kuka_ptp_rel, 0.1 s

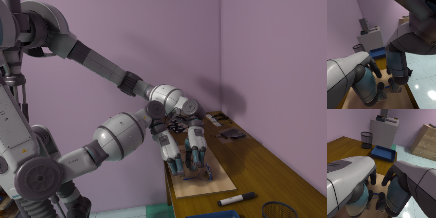R joints 28 15 -46 101 -10 -110 129, 593 -74 51, 30 14 -94, 12 -99 -11, 11, tips 24 36 133, 26 81 136, 9 55 92. L joints 53 25 -66 76 93 -52 -39, 627 -65 50, -24 -23 -94, -33 93 -14, 5, tips 24 -40 134, 26 -77 135, 9 -54 93. Torso joints 564. Base. Camera 606 -849 535, -8 96 -28, 99 6 -8

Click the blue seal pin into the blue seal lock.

R: PTP_REL {A1 -0.07, A2 0.09, A3 0.04, A4 0.34, A5 0.00, A6 -0.22, A7 -0.07}
R: GRIP(11.7)
R: SET_thumb({thumb_x -0.1, thumb_y -1.5, thumb_z 0.0})
R: SET_index({index_x -0.5, index_y 1.7, index_z 0.0})
L: PTP_REL {A1 0.05, A2 0.01, A3 -0.01, A4 0.11, A5 -0.05, A6 -0.02, A7 0.16}
L: GRIP(5.7)
L: SET_thumb({thumb_x 0.4, thumb_y 1.7, thumb_z 0.1})
L: SET_index({index_x -0.5, index_y -1.9, index_z -0.2})
